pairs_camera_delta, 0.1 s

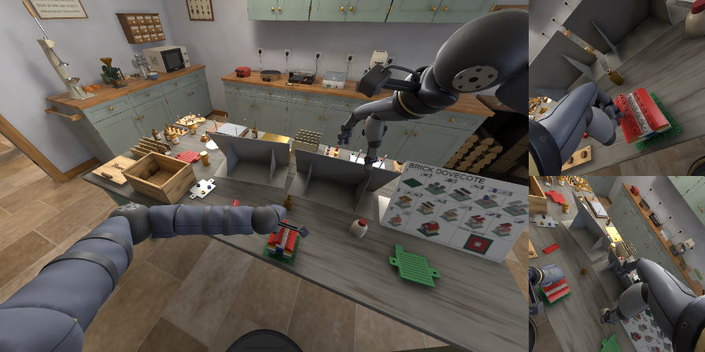R 204 -55 396, 0 74 68, -14 -67 73, 89, tips 15 -5 124, 24 99 125, 6 99 125, -10 40 66, -22 39 60. L 50 191 652, 0 73 69, -34 64 -68, 0, tips 21 -44 80, 17 -46 124, 6 -44 74, -10 -40 66, -22 -39 60. Base. Head 0 43. Camera 712, 0 -73 -68

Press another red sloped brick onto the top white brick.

R: position x=+0 y=+0 z=+0 grip=+1 thumb thumb_x=+0 thumb_y=+0 thumb_z=+0 index index_x=+0 index_y=+0 index_z=+0 middle middle_x=+0 middle_y=+0 middle_z=+0 ring ring_x=+0 ring_y=+0 ring_z=+0 little little_x=+0 little_y=+0 little_z=+0 | L: position x=+2 y=+8 z=+9 rotation rx=-0.2 ry=+0.0 rz=+0.1 thumb thumb_x=+0 thumb_y=+0 thumb_z=+1 index index_x=+0 index_y=-1 index_z=+1 middle middle_x=+0 middle_y=+1 middle_z=+0 ring ring_x=+0 ring_y=+0 ring_z=+1 little little_x=+0 little_y=+0 little_z=+0 | head pan=+0.1 tilt=+0.0
